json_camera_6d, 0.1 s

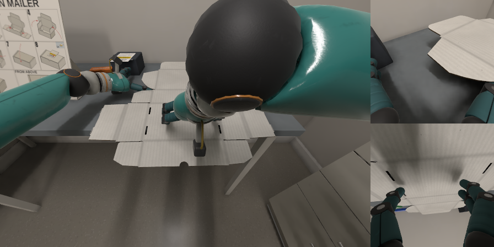R 15 -16 322, -9 13 99, -100 -1 -9, 111, tips 0 -66 146, 12 62 147, -12 62 147. L -165 -175 512, 59 -28 76, 75 55 -38, 126, tips 0 102 125, 12 -102 129, -12 -102 129. Base. Head 0 45. Camera 1017, 0 -71 -71
{"right": {"position": [0.015, -0.016, 0.322], "rotation": [0.003, 0.992, -0.128, -0.996, -0.008, -0.090], "gripper": 0.111, "thumb": [0.000, -0.066, 0.146], "index": [0.012, 0.062, 0.147], "middle": [-0.012, 0.062, 0.147]}, "left": {"position": [-0.165, -0.175, 0.512], "rotation": [0.307, -0.790, -0.532, 0.747, 0.546, -0.379], "gripper": 0.126, "thumb": [0.000, 0.102, 0.125], "index": [0.012, -0.102, 0.129], "middle": [-0.012, -0.102, 0.129]}, "base": [0.000, 0.000, 0.000], "head": [-0.001, 0.783]}

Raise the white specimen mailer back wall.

{"right": {"position": [0.021, -0.018, 0.338], "rotation": [-0.007, 1.000, 0.020, -0.993, -0.004, -0.115], "gripper": 0.111, "thumb": [0.000, -0.066, 0.145], "index": [0.012, 0.061, 0.147], "middle": [-0.012, 0.061, 0.147]}, "left": {"position": [-0.166, -0.174, 0.512], "rotation": [0.306, -0.790, -0.531, 0.748, 0.545, -0.380], "gripper": 0.126, "thumb": [0.000, 0.102, 0.125], "index": [0.012, -0.102, 0.129], "middle": [-0.012, -0.102, 0.129]}, "base": [0.000, 0.000, 0.000], "head": [-0.001, 0.782]}
